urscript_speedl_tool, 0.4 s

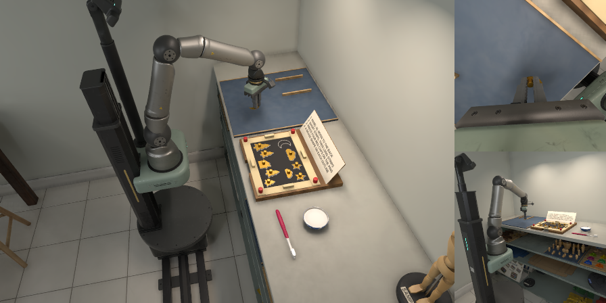R 58 939 1222, 0 100 0, -68 0 -73, 11. Base. Camera 1010, -6 71 70, 100 8 0

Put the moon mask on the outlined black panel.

speedl(in_tool([0.067, 0.025, 0.000, 0.00, -0.01, -0.71]), a=5)
rq_move(255)
set_base([0.000, 0.000, 0.000])
